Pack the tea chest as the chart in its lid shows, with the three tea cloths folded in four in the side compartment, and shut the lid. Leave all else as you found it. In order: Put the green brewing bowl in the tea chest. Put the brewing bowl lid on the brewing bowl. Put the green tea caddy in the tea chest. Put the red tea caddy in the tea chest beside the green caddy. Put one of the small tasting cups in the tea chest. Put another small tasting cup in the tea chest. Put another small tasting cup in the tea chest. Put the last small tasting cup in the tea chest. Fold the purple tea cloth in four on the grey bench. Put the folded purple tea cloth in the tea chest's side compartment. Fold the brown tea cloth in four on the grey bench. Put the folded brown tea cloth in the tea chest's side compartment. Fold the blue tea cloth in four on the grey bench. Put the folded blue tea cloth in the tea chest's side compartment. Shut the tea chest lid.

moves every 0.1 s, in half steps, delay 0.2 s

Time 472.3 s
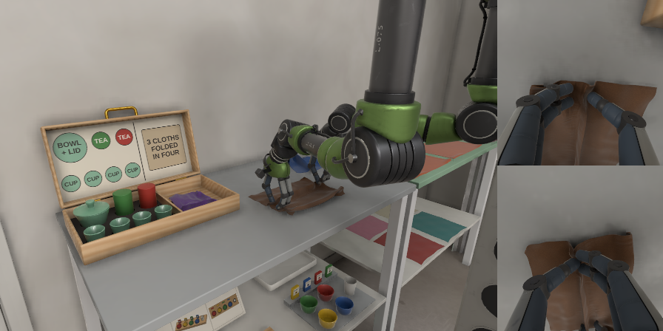C519 R561603503499600500562500422000t500491644i512502646m488503646e645541443 L521608468502600499436502577018t500519645i512482647m488484647e557541374

Lt500495501i500505500m500506500
Lt500494500i500506500m500506500
L502504497t500494500i500506500m500507500
Lt500494500i500506500m500507500
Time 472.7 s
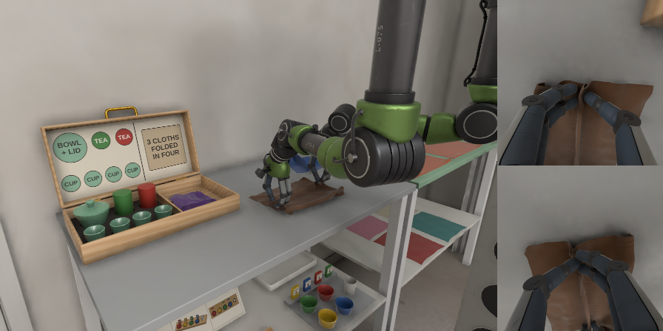C519 R561603503499600500562500422000t500491644i512502646m488503646e645541443 L521607469502600499436502577006t500513646i512488647m488492647e557541374

Lt500494499i500506499m500506499
Lt500498499i500507499
L502504497i500507499m500504498
Lt500497499i500505499
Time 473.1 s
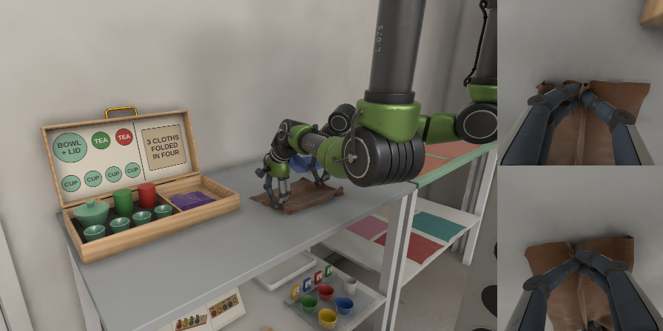C519 R561602503499600500562500422000t500491644i512502646m488503646e645541443 L521607469502600499436502577000t500510647i512492648m488495648e557541374

Lt500488495i500508496m500510495
Lt500480490i500514492m500516492
Lt500474485i500519489m500521488
Lt500475486m500520489
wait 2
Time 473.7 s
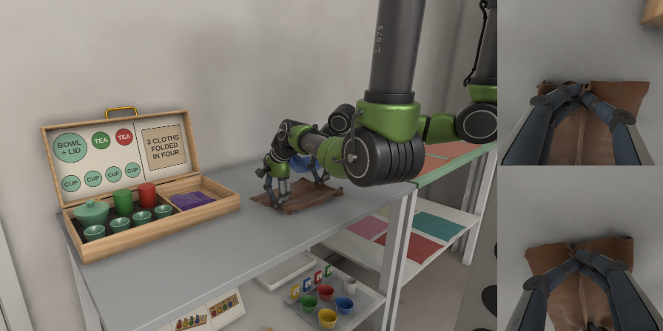C519 R561603503499600500562500422000t500491644i512502646m488503646e645541443 L521607469502600498436502577000t500509645i512495647m488498647e557541374

hold
hold
hold
hold
hold
hold
L502504497
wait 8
R501484498 L498482499500502500500
R501468498501502498500 L497460501502502501500
R501456498 L493440503
R500452500 L492432505
